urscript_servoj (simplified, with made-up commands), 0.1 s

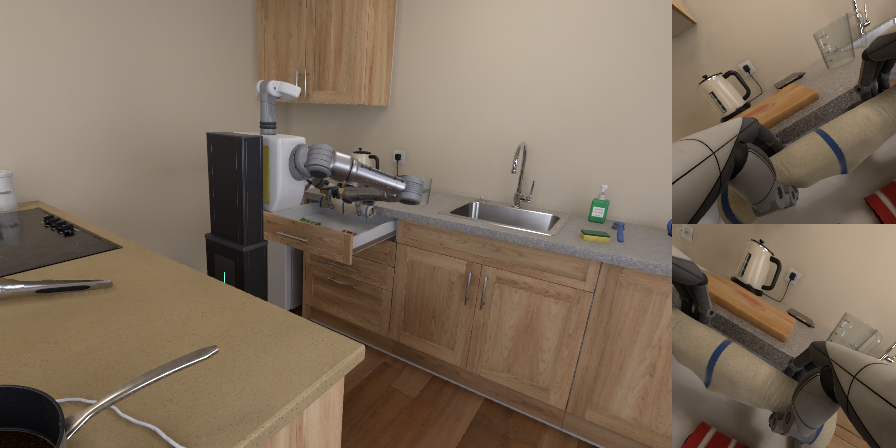R joints 58 50 -81 124 13 -76 101, 614 -93 897, 21 13 -97, 98 0 21, 31, tips 14 24 134, 25 72 136, 7 70 135, -11 71 132. L joints 68 51 -93 124 14 -72 111, 616 84 897, 20 -13 -97, -98 0 -20, 30, tips 15 -27 134, 25 -73 135, 7 -72 135, -11 -73 132. Torso joints 710. Base. Camera -1046 -1164 1400, 77 57 -28, 61 -80 4
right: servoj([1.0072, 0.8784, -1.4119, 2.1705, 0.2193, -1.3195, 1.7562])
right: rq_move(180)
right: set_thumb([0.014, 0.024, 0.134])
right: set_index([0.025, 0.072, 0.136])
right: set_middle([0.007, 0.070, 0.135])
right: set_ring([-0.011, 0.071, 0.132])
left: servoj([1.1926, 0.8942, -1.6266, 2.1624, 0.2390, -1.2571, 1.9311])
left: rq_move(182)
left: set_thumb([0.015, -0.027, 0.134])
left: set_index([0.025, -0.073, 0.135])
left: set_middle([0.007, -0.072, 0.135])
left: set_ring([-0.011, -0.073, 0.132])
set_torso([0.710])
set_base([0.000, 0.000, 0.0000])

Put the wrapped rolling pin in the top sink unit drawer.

right: servoj([0.9971, 0.8627, -1.4196, 2.1503, 0.1949, -1.3145, 1.7595])
right: rq_move(216)
right: set_thumb([0.015, 0.032, 0.133])
right: set_index([0.024, 0.067, 0.135])
right: set_middle([0.006, 0.069, 0.135])
right: set_ring([-0.011, 0.070, 0.131])
left: servoj([1.1849, 0.8920, -1.6422, 2.1470, 0.2123, -1.2484, 1.9380])
left: rq_move(219)
left: set_thumb([0.017, -0.049, 0.128])
left: set_index([0.024, -0.059, 0.132])
left: set_middle([0.007, -0.066, 0.132])
left: set_ring([-0.011, -0.069, 0.131])
set_base([0.000, 0.000, -0.0005])
